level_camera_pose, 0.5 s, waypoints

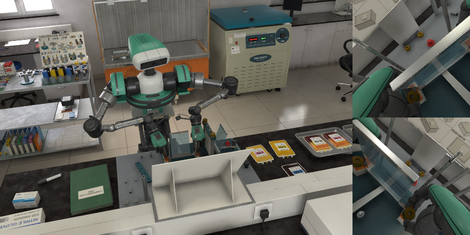R -113 1105 1408, 11 99 6, 47 0 -88, 21, tips 14 30 124, 24 66 125, 6 66 124, -10 40 62, -21 40 56. L 67 1104 1446, -1 100 10, -14 -10 99, 21, tips 17 -30 124, 23 -65 125, 6 -66 125, -10 -40 62, -21 -39 56. Base. Camera 1187, -2 52 85, 100 4 0
R472776602511599506547500412021t500500500i500500500m500500500r500500500l500500500 L517776612499600510486490599021t500500500i500500500m500500500r500500500l500500500 B500500500

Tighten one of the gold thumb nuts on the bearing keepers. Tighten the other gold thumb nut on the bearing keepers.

R472776602509599508561501420025t501498500i500502500m500502500 L517776611497600509470491595025t500503500i500498500m500499500r500500501l500500501
